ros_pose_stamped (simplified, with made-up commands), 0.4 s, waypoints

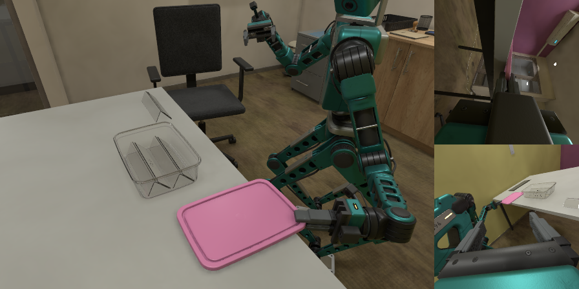R 363 -54 220, -18 97 -15, 97 16 -18, 94. L 128 609 6, 97 24 2, -2 -1 100, 8. Camera 161 1083 498, 26 -79 -55, -95 -31 -1
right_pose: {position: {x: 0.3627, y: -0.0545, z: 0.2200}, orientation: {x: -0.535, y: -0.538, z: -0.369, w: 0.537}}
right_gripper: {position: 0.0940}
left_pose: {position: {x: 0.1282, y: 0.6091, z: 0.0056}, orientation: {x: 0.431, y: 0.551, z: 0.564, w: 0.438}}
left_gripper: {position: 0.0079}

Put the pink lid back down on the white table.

right_pose: {position: {x: 0.3627, y: -0.0544, z: 0.2197}, orientation: {x: -0.535, y: -0.538, z: -0.369, w: 0.537}}
left_pose: {position: {x: 0.1283, y: 0.6090, z: 0.0041}, orientation: {x: 0.435, y: 0.556, z: 0.559, w: 0.434}}
left_gripper: {position: 0.0299}
